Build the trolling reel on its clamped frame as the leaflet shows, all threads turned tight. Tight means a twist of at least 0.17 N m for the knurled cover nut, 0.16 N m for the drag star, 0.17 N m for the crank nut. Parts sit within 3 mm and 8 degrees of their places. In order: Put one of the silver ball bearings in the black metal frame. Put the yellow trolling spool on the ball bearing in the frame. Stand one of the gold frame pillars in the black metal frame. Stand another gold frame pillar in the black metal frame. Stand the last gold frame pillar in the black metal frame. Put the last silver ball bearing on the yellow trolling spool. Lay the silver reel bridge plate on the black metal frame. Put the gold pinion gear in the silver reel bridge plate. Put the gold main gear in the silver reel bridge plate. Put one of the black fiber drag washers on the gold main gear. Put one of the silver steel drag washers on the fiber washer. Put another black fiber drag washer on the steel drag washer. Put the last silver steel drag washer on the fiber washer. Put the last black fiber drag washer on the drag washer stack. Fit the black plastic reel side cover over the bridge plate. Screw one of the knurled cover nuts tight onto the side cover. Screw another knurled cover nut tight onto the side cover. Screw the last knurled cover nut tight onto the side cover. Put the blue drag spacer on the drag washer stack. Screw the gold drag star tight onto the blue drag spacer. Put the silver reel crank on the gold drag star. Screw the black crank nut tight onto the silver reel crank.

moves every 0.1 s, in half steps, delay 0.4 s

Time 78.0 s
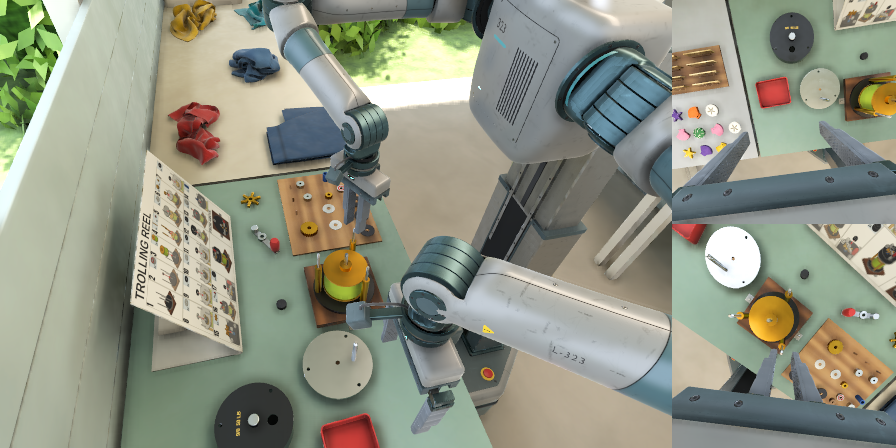C548 R512669411500600500434500575026e474575482 L525650310500600500478500597128e599565272

R492554655501536499500e525540654
R494562651501538499500e535542659
R495568650500538500500e548546660
R494576648501538501500e557548656
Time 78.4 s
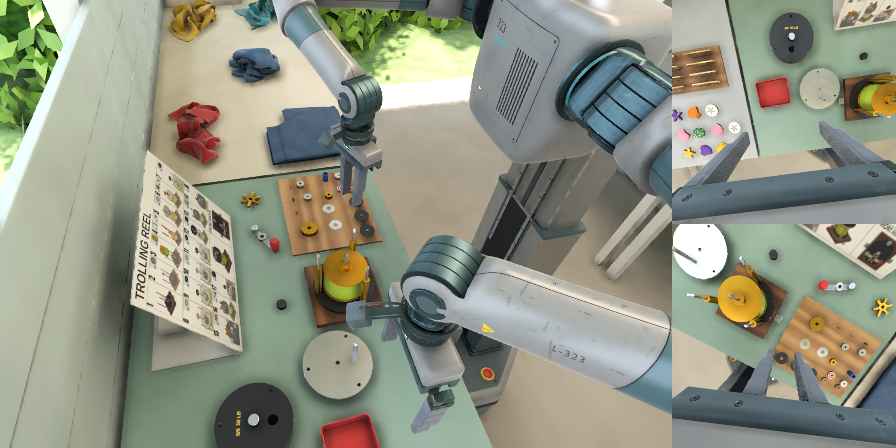C548 R510672435500600499449501586035e474577507 L525650311500600500478500597128e600565272

R494580643501536501500e566546651
R496586630500532500500e569544628
R496588613500528500500
R496584585501524501500
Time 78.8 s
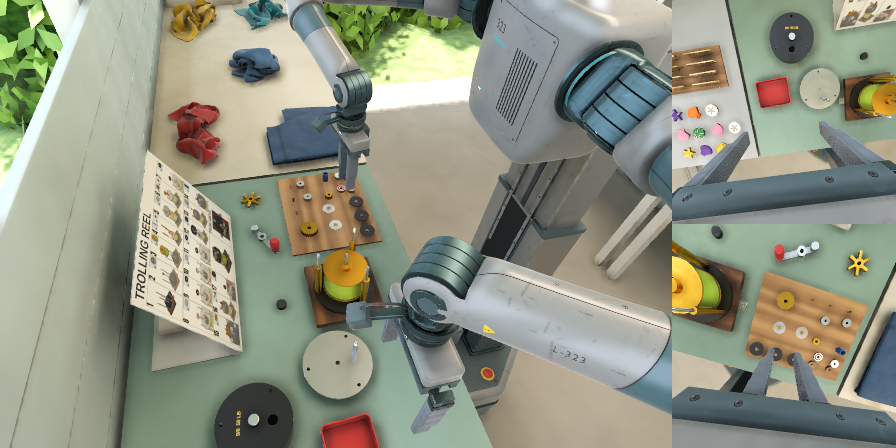C548 R508683459500600499468501595035e481585534 L525650310500600500478500597128e600565272

R498576558501518501500
R498558533501512501500
R501542516
R500522506500504500500
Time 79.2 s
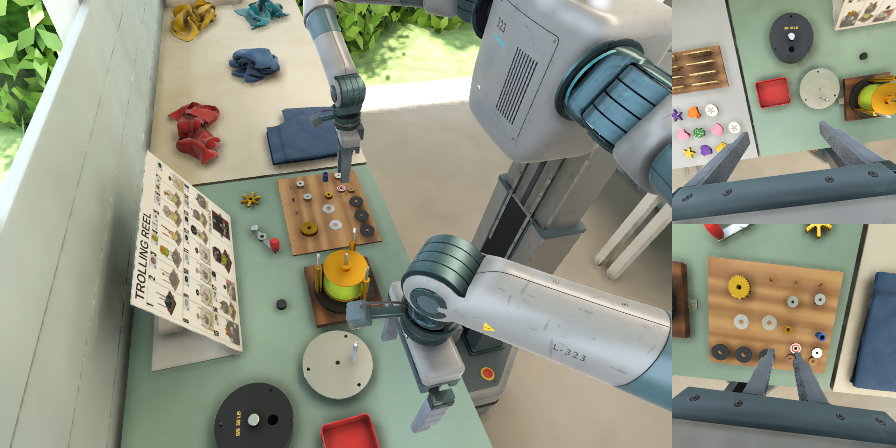C548 R507697478500600499485501599035e491592553 L525650311500600500478500597128e600565272

R501510501
hold
hold
hold
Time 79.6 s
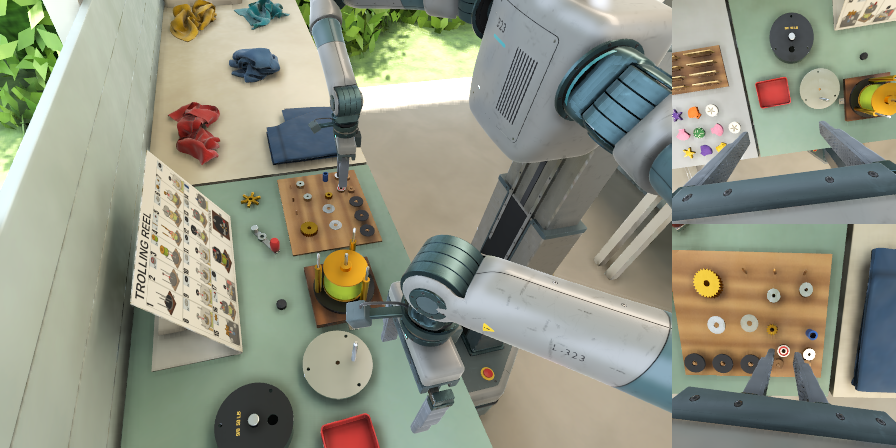C548 R507705482500600500490500599035e494597555 L525650311500600500478500597128e600565272

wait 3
R501500499
hold
hold
R501498501
hold
hold
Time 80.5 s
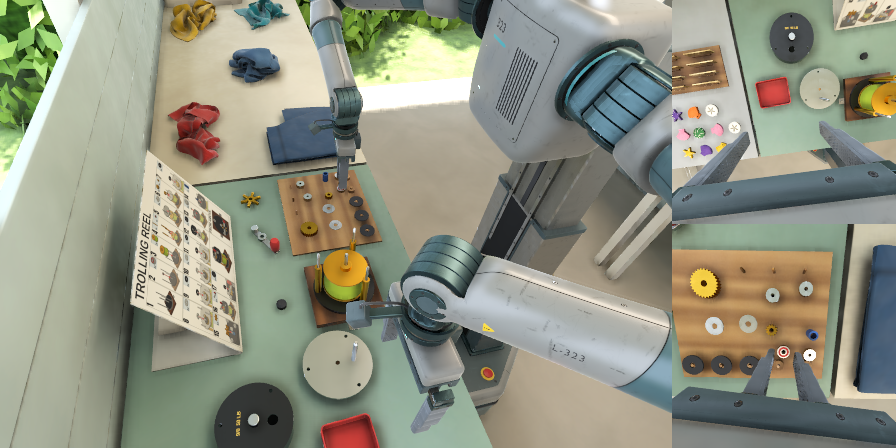C548 R507706482500600500490500600035e494598555 L525650311500600500478500597128e600565272

R501504501
R501510501e496504490
R501522501e494508489
R501528501
R501530501
R501528501
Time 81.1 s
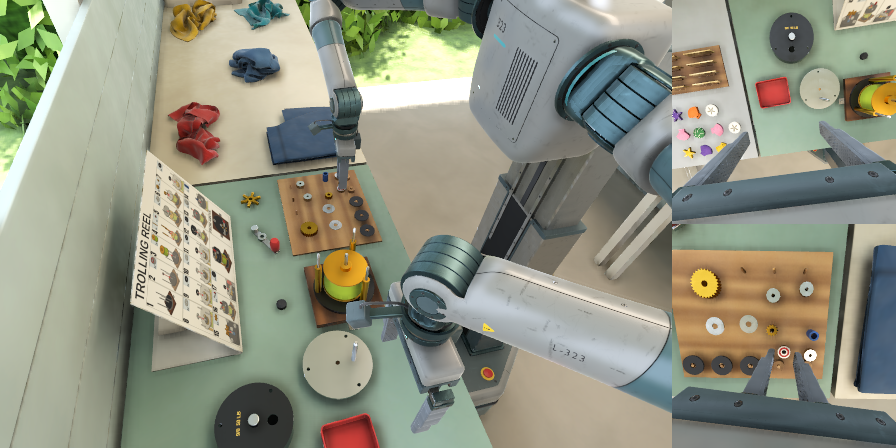C548 R507706482500600500491500600035e494598555 L525650311500600500478500597128e600565272

R501520501
R501512501500500500465
R501506501
hold
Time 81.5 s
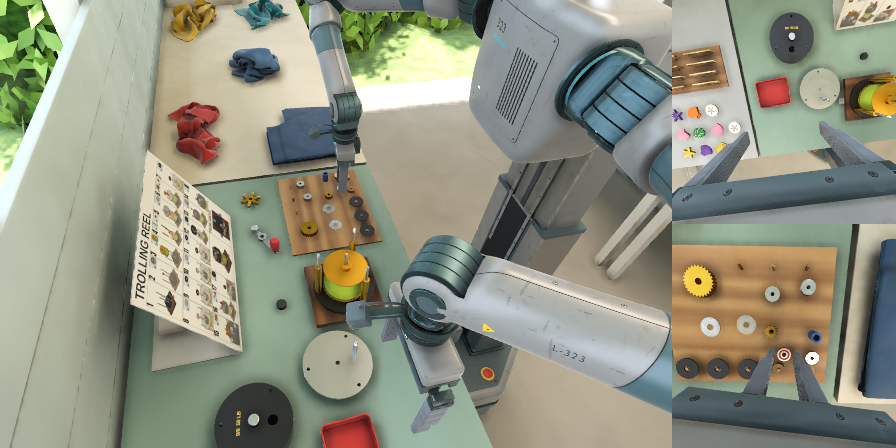C548 R507711482500600500491500600035e494600553 L525650311500600500478500597128e600565272

hold
hold
hold
R501488501
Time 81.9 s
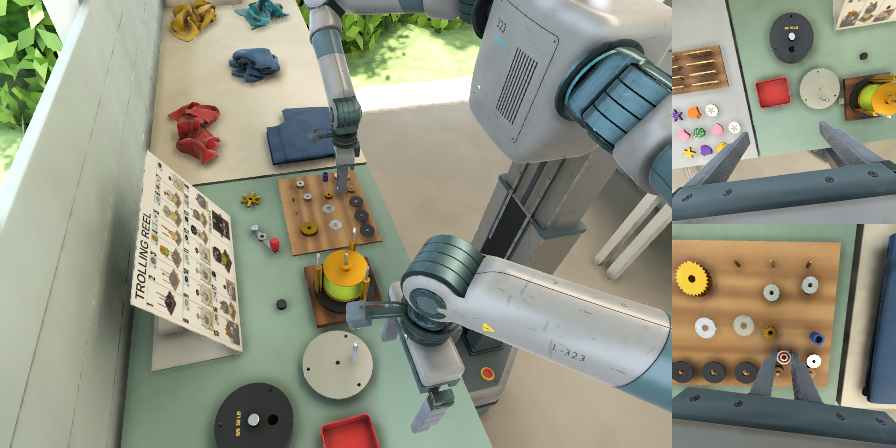C548 R507713482500600500491500600025e494601553 L525650311500600500478500597128e600565272

R501472499
R502448484e487472493
R503428466e476464478
R502412436e460460450
R503404411e447462420
R501402387e438462396
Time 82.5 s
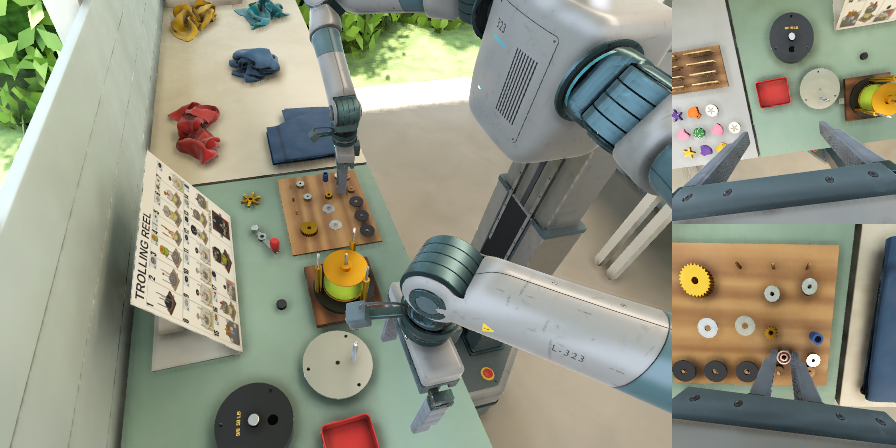C548 R507709481500600500491500600025e494600554 L525650311500600500478500597128e600565272

R502404373e435460373
R503408363e438458359
R506412357e445458352
R506418354e455460348
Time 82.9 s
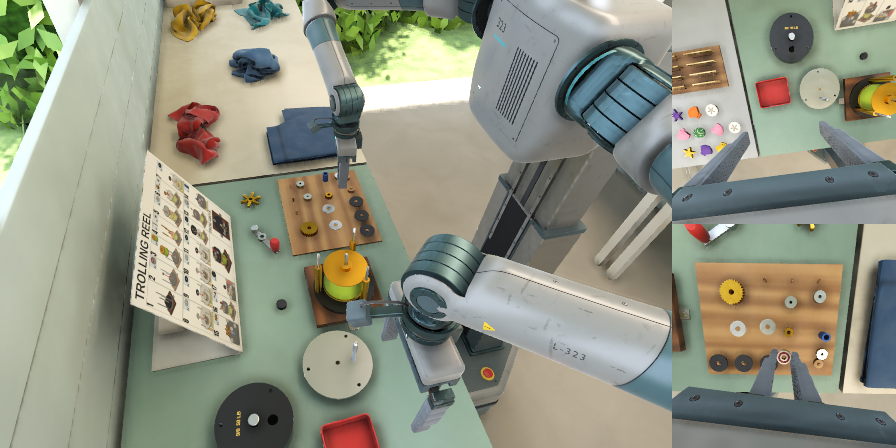C548 R507695468500600500491500600025e486593543 L525650311500600500478500597128e600565272

R505422353e467464348
R505428350e476464347
R502434347e486468348
R503444343e495470349
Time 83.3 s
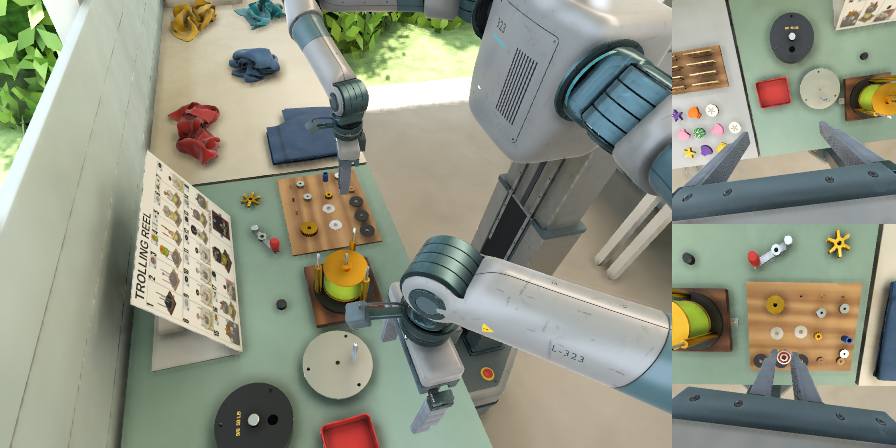C548 R507680445500600500491499600025e476586519 L525650310500600500478500597128e600565272

R503452343
R503470349
R505488361
R504516390
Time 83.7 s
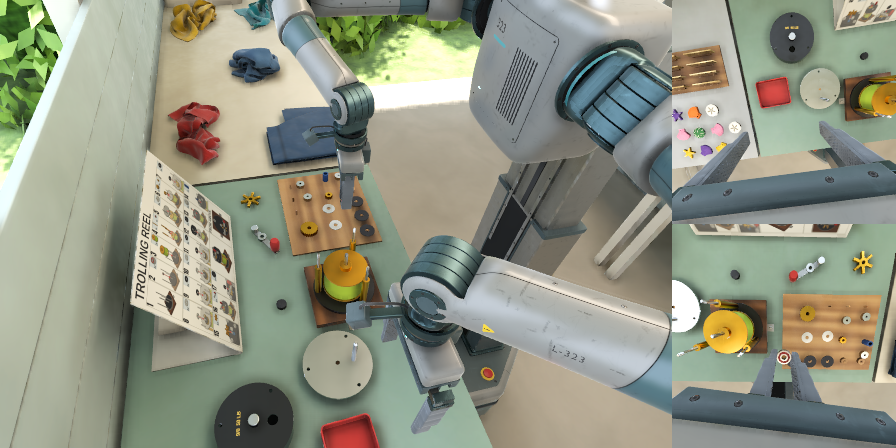C548 R507669417500600501491499600025e473581494 L525650310500600500478500597128e600565272

R502536422
R501542458
R500536483
R501522496
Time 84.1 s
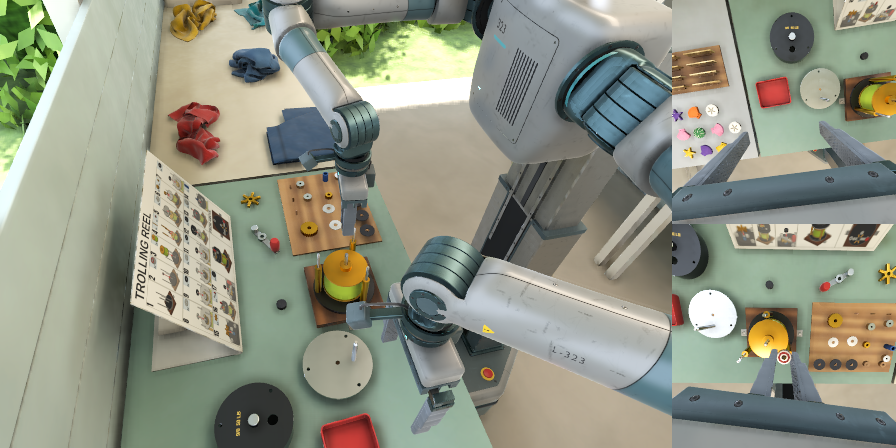C548 R507667394500600501491499600025e476580473 L525650310500600500478500597128e600565272

hold
hold
hold
hold
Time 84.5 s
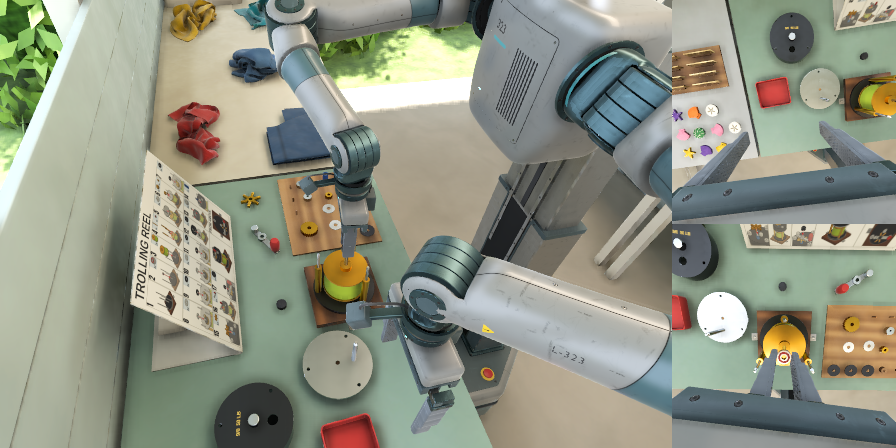C548 R507673391500600500491500600025e477585468 L525650310500600500478500597128e599565272

hold
R501498504
hold
R501498507
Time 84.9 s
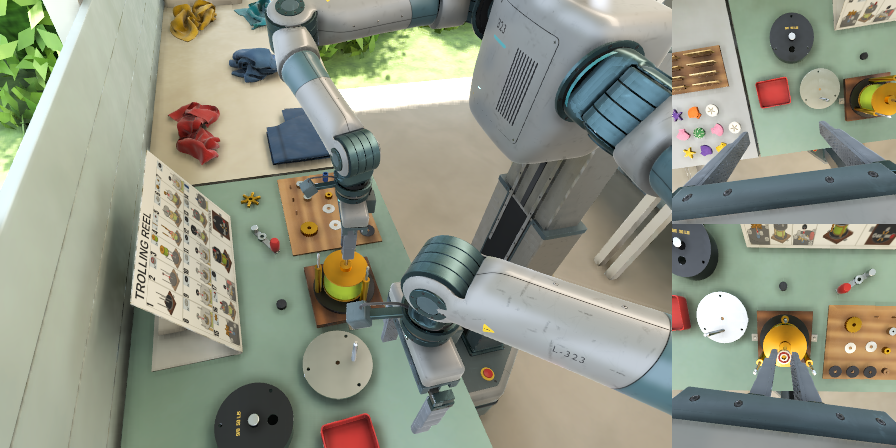C548 R507674390500600500491500600025e477586467 L525650310500600500478500597128e600565272

hold
hold
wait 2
R501500501
R501502501
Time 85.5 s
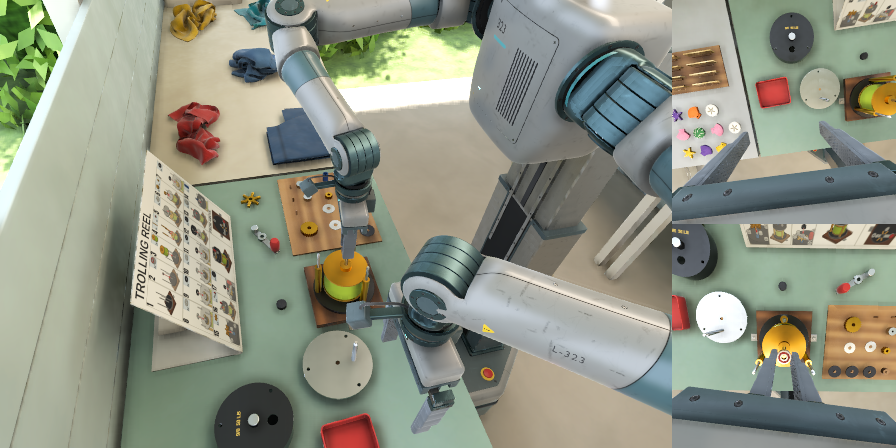C548 R507674391500600500491500600025e477586468 L525650310500600500478500597128e600565272

R501506501
R500508503
R500508503
R501508501
R503508503
R503508503
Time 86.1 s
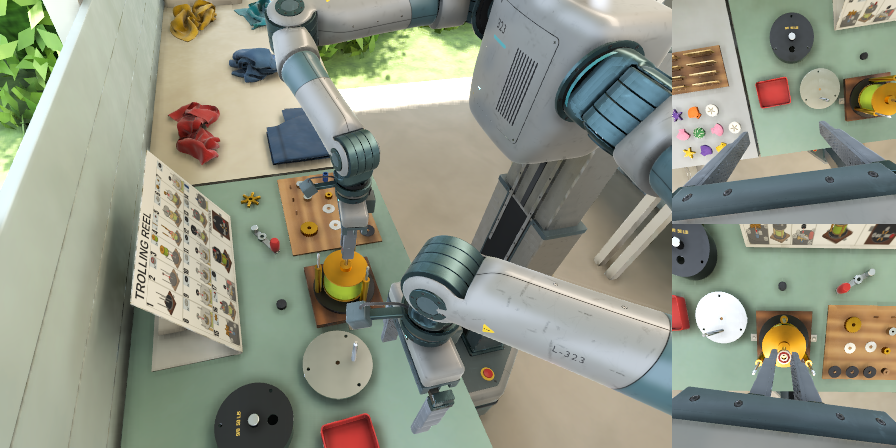C548 R507674391500600500491500600025e477586468 L525650310500600500478500597128e600565272

R503508503
R501510501
R501512501
R501512501
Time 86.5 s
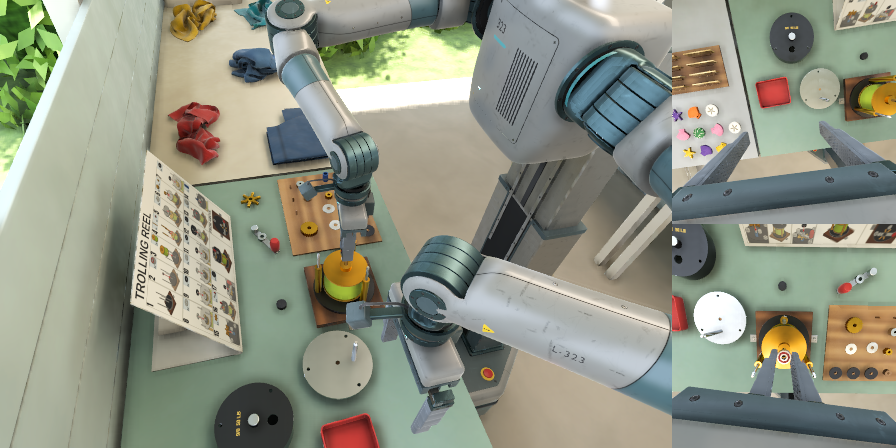C548 R507676391500600500491500600025e477587468 L525650310500600500478500597128e600565272

R501512501
R503512503
R503514503
R503514503
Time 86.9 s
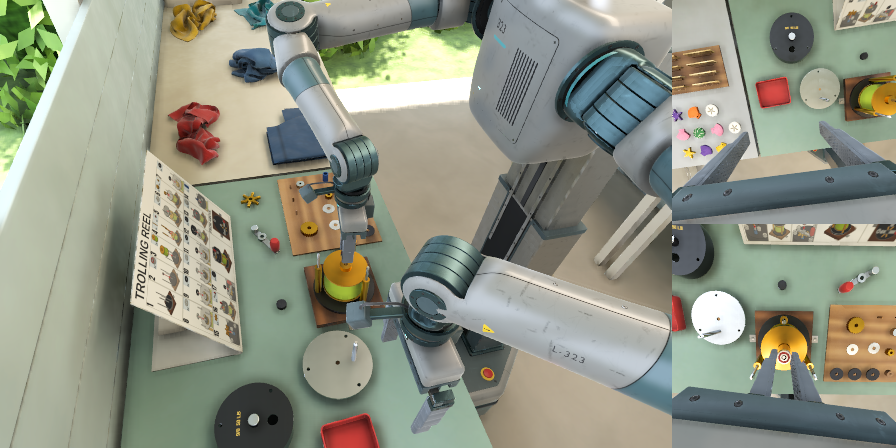C548 R507678391500600500491500600025e478589468 L525650310500600500478500597128e600565272

R500514503
R500514503e501502496
R500514503e501502496
R503512503e503506494
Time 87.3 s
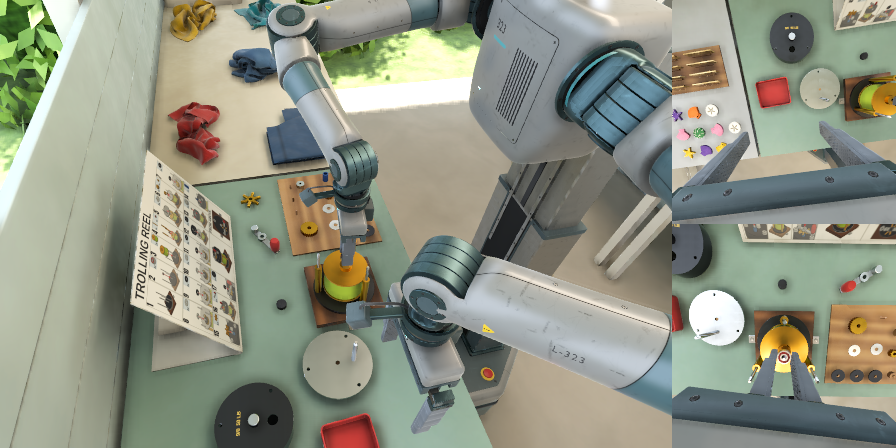C548 R507680391500600500491500600025e478591467 L525650310500600500478500597128e600565272

R501510501
R501510501
R501508501
R503508503
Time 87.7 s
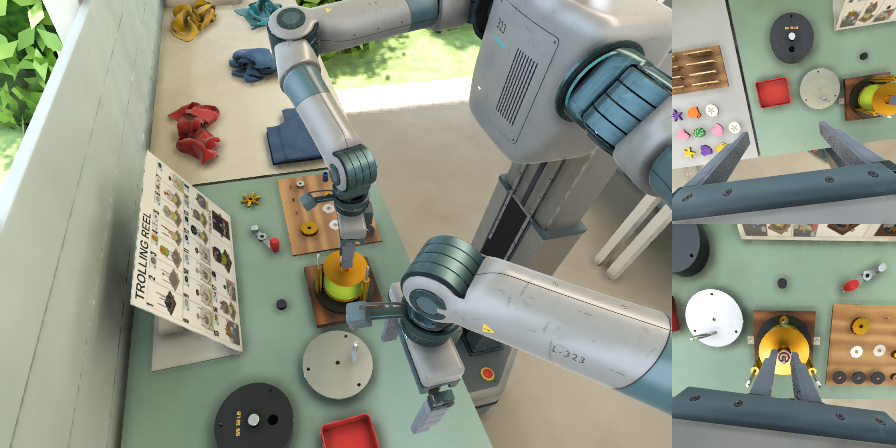C548 R507683391500600500491500600025e478591467 L525650310500600500478500597128e600565272

hold
hold
hold
hold
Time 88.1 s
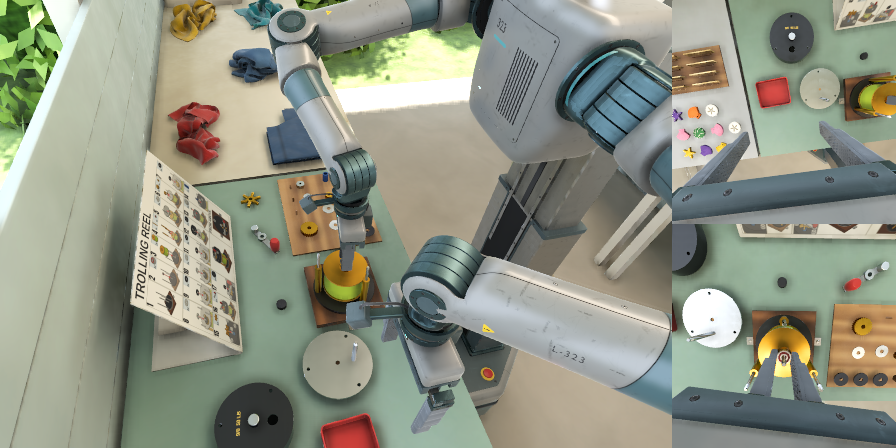C548 R507685391500600500491500600025e478593467 L525650310500600500478500597128e599565272

R501500501500500500511
hold
R501498501 L501498504500500500460
R501486504 L498504510500506500460
R501472504 L495510521500514500460e479512501
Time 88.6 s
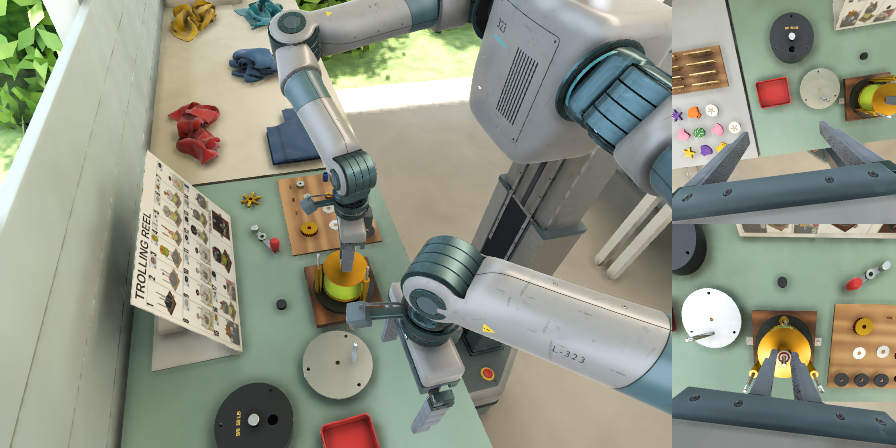C548 R507685391500600500491500600027e478593467 L525650310500600500478500597128e599565272

R501448504 L487522538500530500460
R501426504 L481532555500544500460
R494410528500496500500 L471544576500566500469
R486404563500494500500 L463554594500586500500
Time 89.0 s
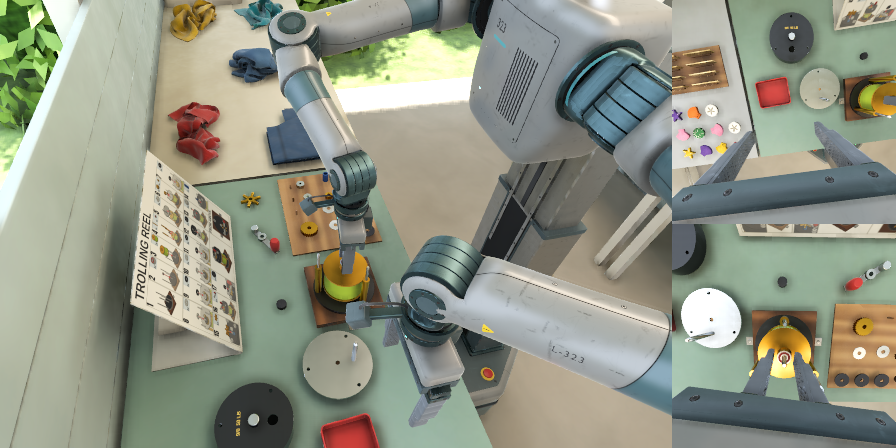C548 R507684391500600500491500600036e478592467 L525651311500600500480500598087e598565272

R478414603500490500500e475434600 L459564610500604500500e368502531
R470428633500488500500e480442631 L456570615500614500500e364510538
R467444652500488500500e485450651 L460578608501612501500e366516546
R466454659501486499500e495460661 L466584594501604501500
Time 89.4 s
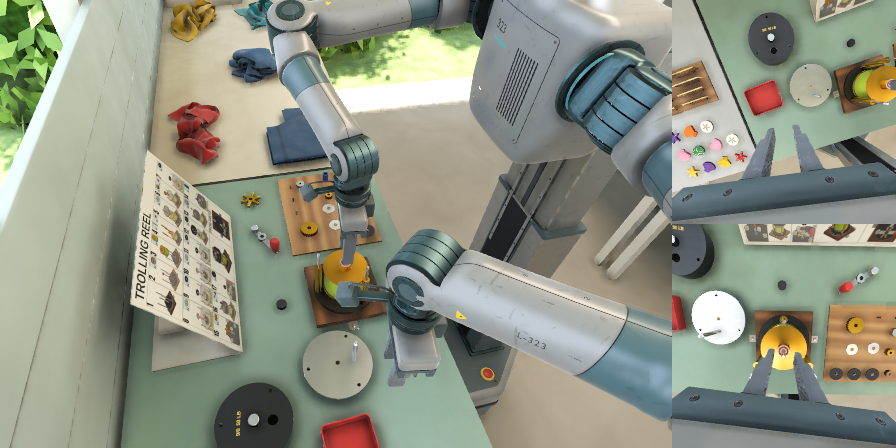C548 R507673393500600500490500599036e476584472 L521656320500600500506500600026e586566274

R467462661501486499500e506464667 L477582568501586501500
R467466661501486499500e519470671 L487576544501568501500
R465468662501486499500e532474676 L495560524501546501500
R465468662503486500500e543476679 L500544511500528503500
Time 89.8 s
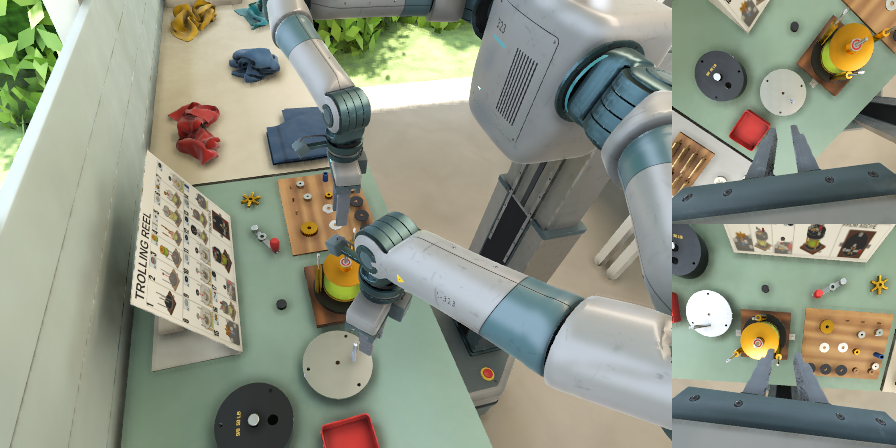C548 R501662414499600499483501599036e473574495 L514668337501600500563500578026e564568281

R466470657501486501500e554478670 L500524506
R470472647501488501500e562482658
R474476626501490499500e561486634 L501502501
R478478603501492499500e555490605 L503498500500500500500
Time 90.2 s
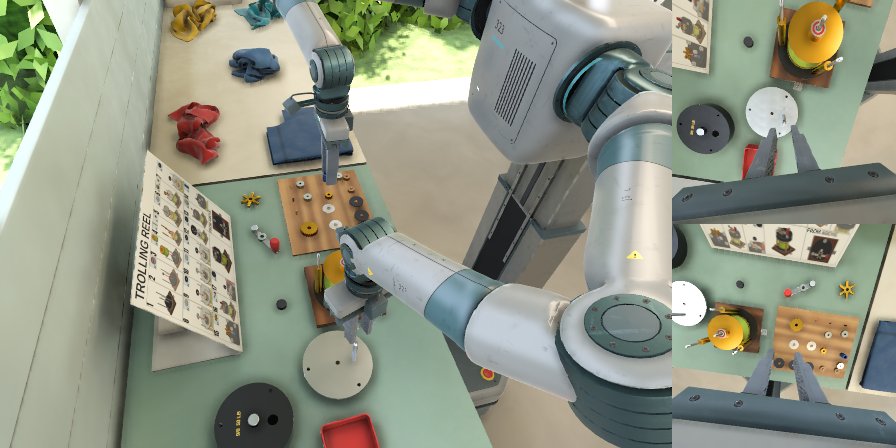C548 R495656440500600499475501597036e477569524 L512681344501600500587499549026e556573284

R485484573e542492574
R491488551
R495492530
hold
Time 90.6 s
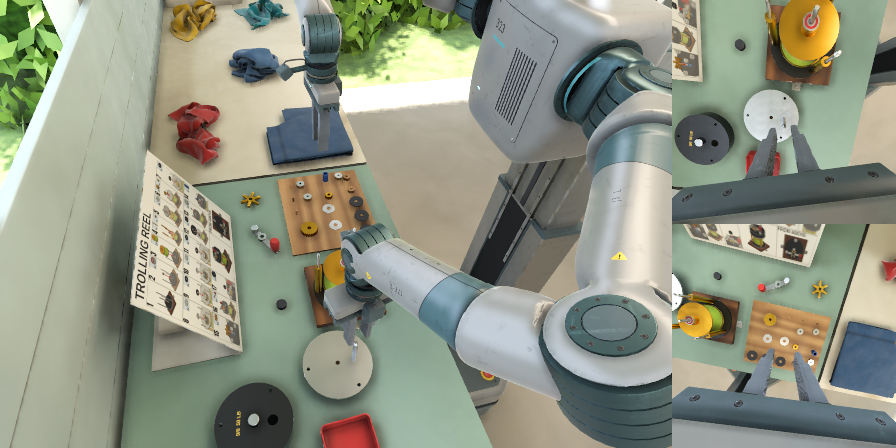C548 R490652463500600499469501595036e487567548 L512683345500600500589500546026e555574285

hold
hold
hold
L501498501
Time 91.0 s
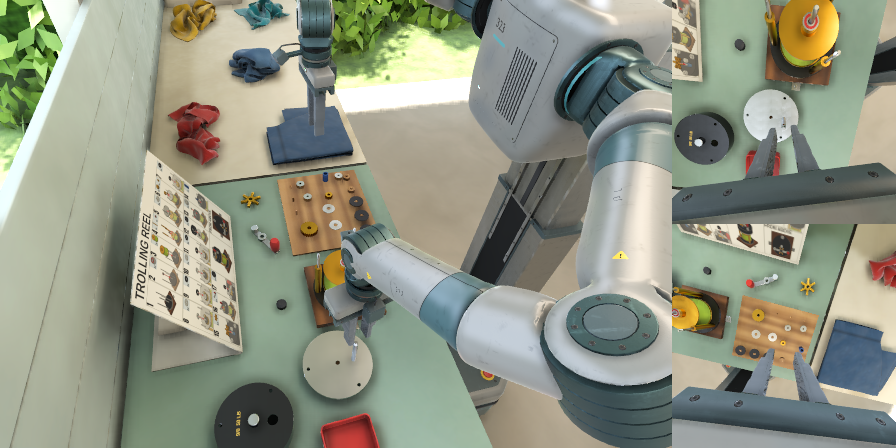C548 R488650471500600500467500594036e491566555 L512683345500600500589500546026e555574285

hold
R503498497
hold
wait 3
L503506500
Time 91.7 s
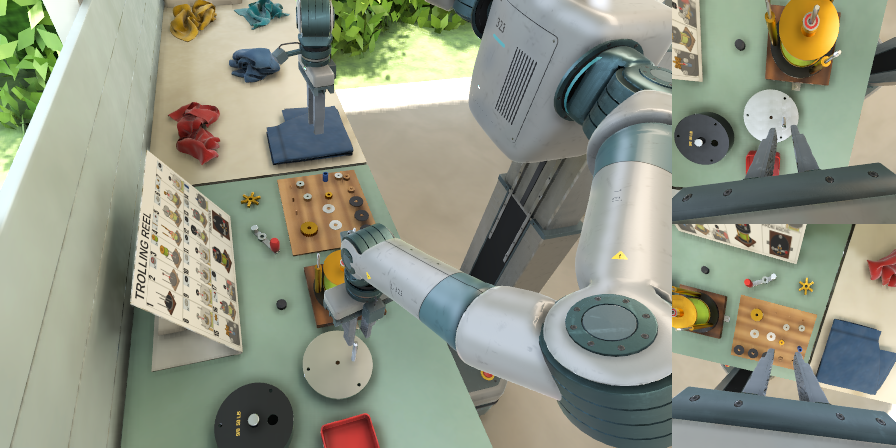C548 R488650471500600500467500595036e491566554 L512683345500600500589500546026e555574285

L503512500
L503524500
L500534500
L500546500e491540506
L501556501e497554503
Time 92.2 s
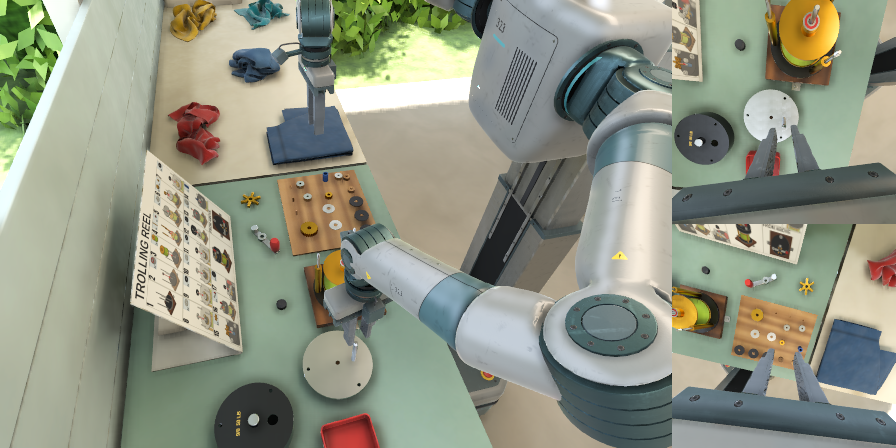C548 R488650471500600500467500595036e491566554 L512684345500600500589500546026e555574285

L503558500e500556503
L503556500
L503546500
R503500500 L501538501
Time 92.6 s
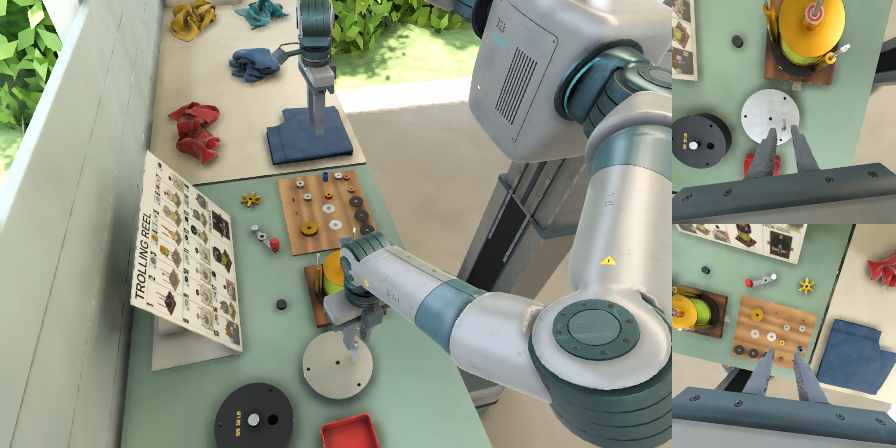C548 R488650471500600500467500595036e491566554 L511689345500600500589500546026e554580285

L501524501
L501514501500500500474
hold
hold
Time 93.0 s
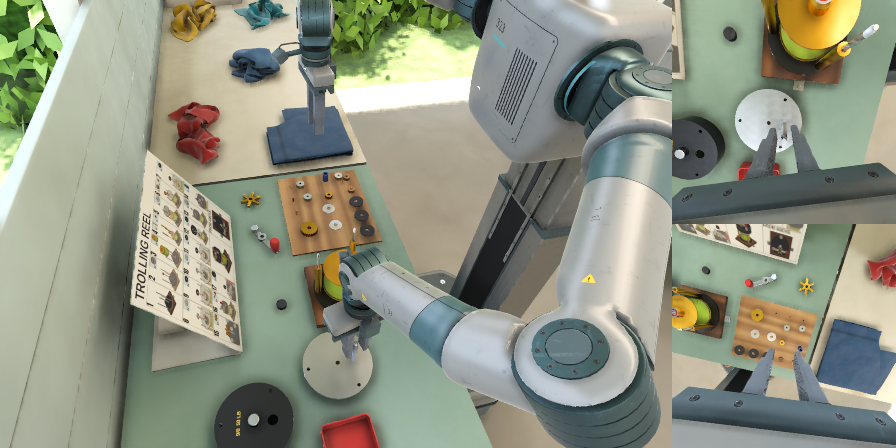C548 R488650471500600500467500595036e491566554 L512698344500600500589500546026e554586286

hold
hold
hold
L503486500
